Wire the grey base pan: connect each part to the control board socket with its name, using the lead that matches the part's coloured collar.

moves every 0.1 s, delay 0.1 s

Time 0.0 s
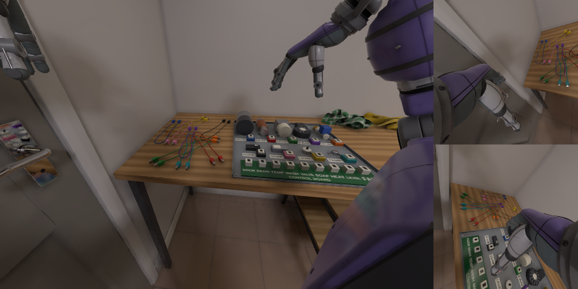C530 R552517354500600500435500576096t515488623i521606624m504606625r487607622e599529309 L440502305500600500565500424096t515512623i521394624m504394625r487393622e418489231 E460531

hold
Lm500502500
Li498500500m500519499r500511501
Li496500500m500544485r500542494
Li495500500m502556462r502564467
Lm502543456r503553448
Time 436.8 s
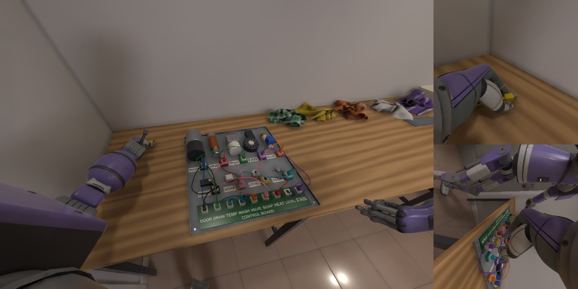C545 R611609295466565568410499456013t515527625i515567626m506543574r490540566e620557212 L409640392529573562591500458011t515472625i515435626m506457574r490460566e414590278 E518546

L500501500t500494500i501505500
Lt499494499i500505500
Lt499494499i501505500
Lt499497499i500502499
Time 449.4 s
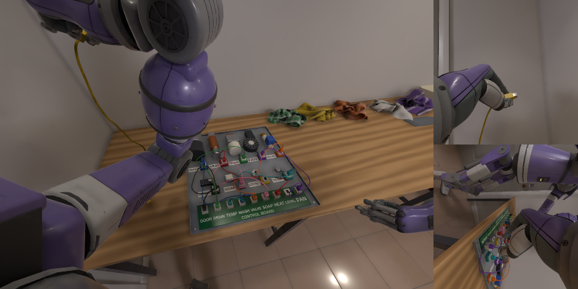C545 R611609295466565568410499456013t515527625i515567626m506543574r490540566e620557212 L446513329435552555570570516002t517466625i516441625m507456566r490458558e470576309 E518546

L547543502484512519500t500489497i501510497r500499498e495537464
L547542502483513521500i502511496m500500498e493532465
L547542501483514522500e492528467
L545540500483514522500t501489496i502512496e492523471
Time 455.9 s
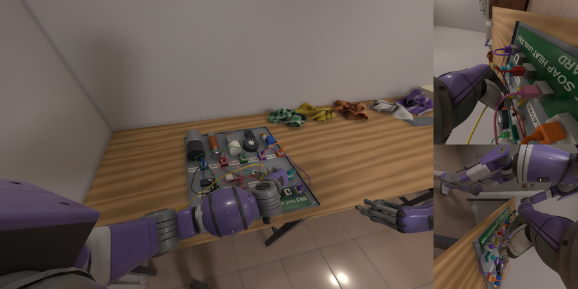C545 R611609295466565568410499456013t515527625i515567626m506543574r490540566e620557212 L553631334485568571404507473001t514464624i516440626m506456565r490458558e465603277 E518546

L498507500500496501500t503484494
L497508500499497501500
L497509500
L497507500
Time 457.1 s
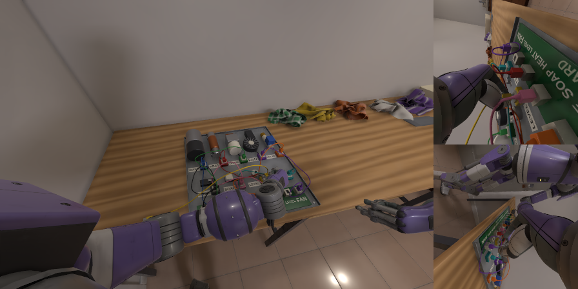C545 R611609295466565568410499456013t515527625i515567626m506543574r490540566e620557212 L553632334480569570406506468001t512463624i516440626m506455564r490457557e467603275 E518546

Lt503507501i499495500m500501505r500502508
Lt502507500i499495500m500500503
Lt501504500m500500502
Lt500501500i500499500m500500502
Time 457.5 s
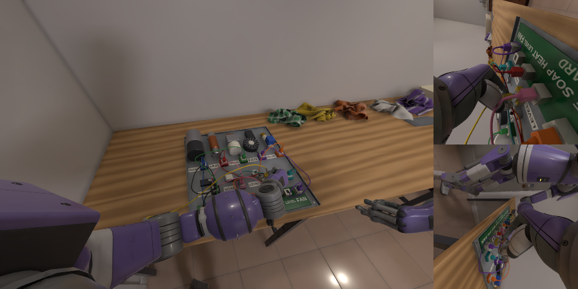C545 R611609295466565568410499456013t515527625i515567626m506543574r490540566e620557212 L553632334481569570406506468010t515471624i515436625m506457571r490460566e467603275 E518546

L501499500500501500500m500500502
L501493500500505500500m500500502
L501488499500508500500
L500488499500507500500
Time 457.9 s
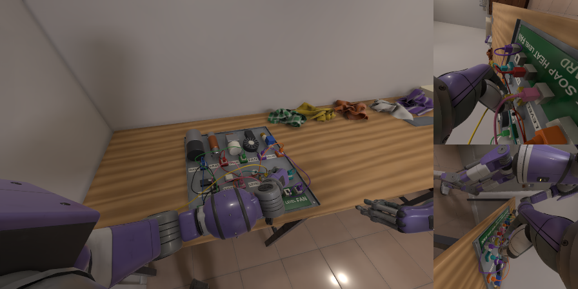C545 R611609295466565568410499456013t515527625i515567626m506543574r490540566e620557212 L553630334484569571404506472010t515471624i516435625m506457573r490460566e466603276 E518546

L500492500
L500496500m500499500
L500499500
hold
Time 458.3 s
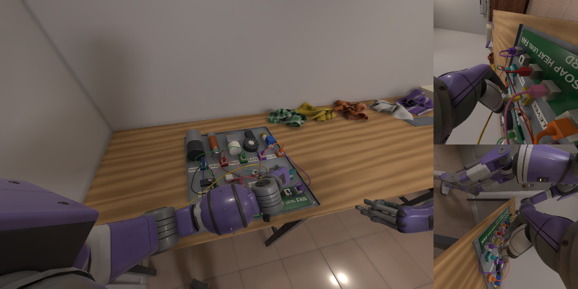C545 R611609295466565568410499456013t515527625i515567626m506543574r490540566e620557212 L553627334487568572403506476011t515471624i516435625m506456574r490460566e464602278 E518546

Lt500497500i500503500
Lt500495500i500505500
Lt500495500
Lt499495500i500505500
Lt500495500i501505500
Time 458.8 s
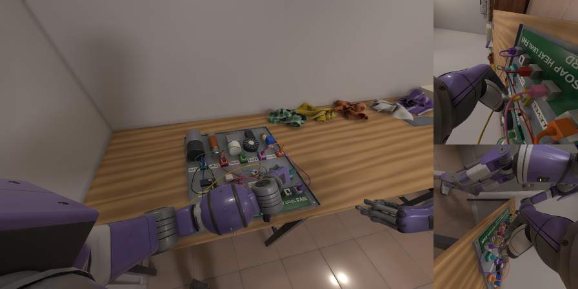C545 R611609295466565568410499456013t515527625i515567626m506543574r490540566e620557212 L553627334487569572403506476005t515467624i516439626m506456574r490460566e464602278 E518546

Lt500497499i501504499
Lt501489496i502512496m500500498r500500498
Lt502481492i503518492m500500497r500500497
Lt502479491i503519491m500500497
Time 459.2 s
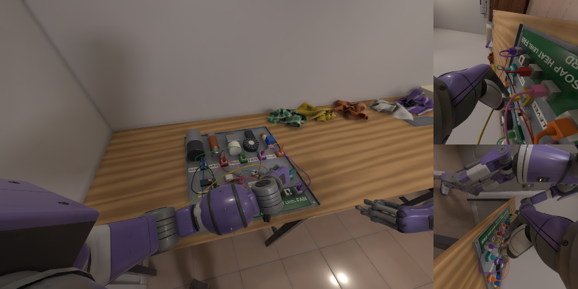C545 R611609295466565568410499456013t515527625i515567626m506543574r490540566e620557212 L553627334487569572403506476000t515462624i517446624m506456574r490460566e464602278 E518546

Lt501486494i502513494m500500497r500500497
Lt501492497i501507497m500500497r500500497
L499504500t500505502i498494502m500500504r500500503
L498507499t502495499i501504499m500500503r500500503
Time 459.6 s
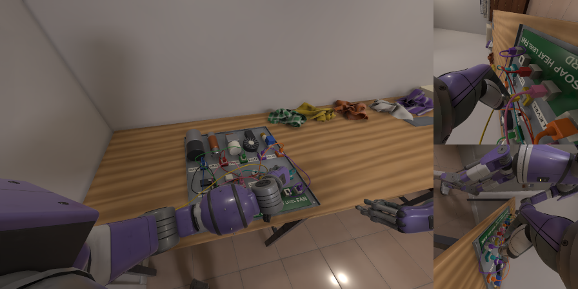C545 R611609295466565568410499456013t515527625i515567626m506543574r490540566e620557212 L553627334487569572403506476000t514458622i517449623m506456570r490460562e464602278 E518546

L497509499t501505502i499496502m500500504r500500504e497500500
Lt501497499i500503499r500500501e498499501
L500500500500500500500t502497499i501504498m500500498r500500499
Lm500500497r500500498
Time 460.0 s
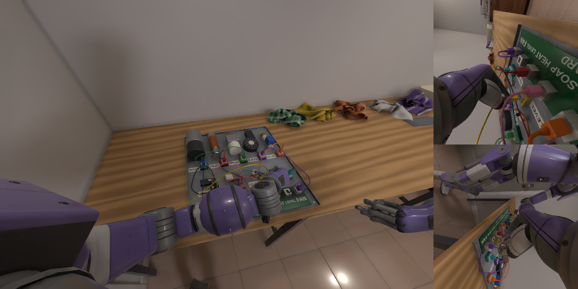C545 R611609295466565568410499456013t515527625i515567626m506543574r490540566e620557212 L553628334487568572403507477000t514459623i516446625m506456573r490460565e464602278 E518546

Li501504499r500500498
Lm500500498r500499498
hold
L500501501
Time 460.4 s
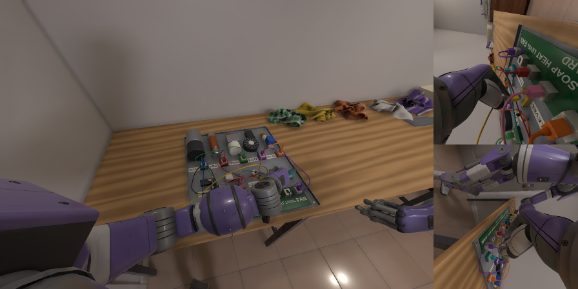C545 R611609295466565568410499456013t515527625i515567626m506543574r490540566e620557212 L553628333488568572403507477000t515458623i517447625m506456570r490459563e464602278 E518546

L500501503r500500499
L499500506m500500499
Lt500499500i500502499m500501500
Lt500505501i499495500m500500502r500500502
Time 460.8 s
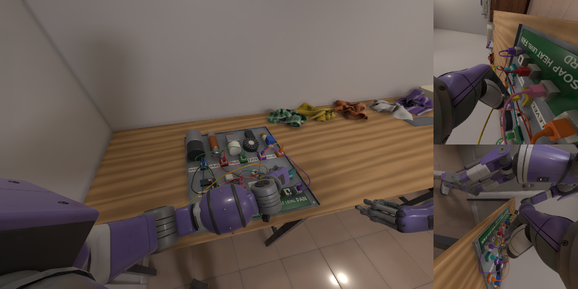C545 R611609295466565568410499456013t515527625i515567626m506543574r490540566e620557212 L553628334488568572403507477000t516458623i517448624m507456569r490459561e464602279 E518546

L500501502t499511502i498490501m500500505r500501504
Lt499512501i498488501m500501503r500501504
Lt500512501i499490501m500500502
Lt501506500i500496500m500500501
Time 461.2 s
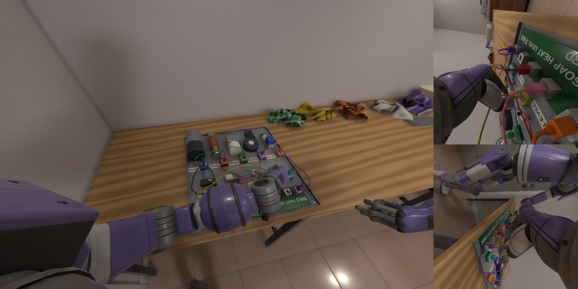C545 R611609295466565568410499456013t515527625i515567626m506543574r490540566e620557212 L553628335487568572403507477006t514468624i515438625m507457573r490460565e464602279 E518546

Lt501502500i500499500
Lt500499500
L500501500
L500503499
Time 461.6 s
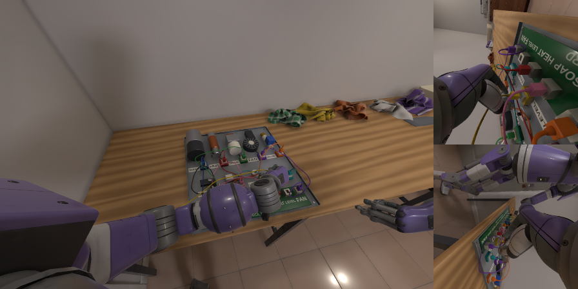C545 R611609295466565568410499456013t515527625i515567626m506543574r490540566e620557212 L553628335487568572403507477011t515471624i515436625m507457574r490460566e464602279 E518546

L500501499
L500497499
L500495500
hold
